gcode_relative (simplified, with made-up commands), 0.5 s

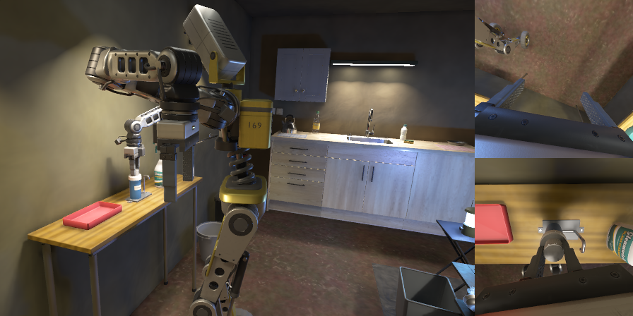R 477 -192 134, 0 0 -100, 0 -100 0, 33. L 57 571 343, 0 0 -100, 0 100 0, 110. Base. Camera -85 1093 517, 7 -97 -22, -100 -8 4

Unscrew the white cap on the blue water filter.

T1 G91 G1 X-0.4 Y0.3 Z0.5 A0.0 B0.0 C33.0 S0.1
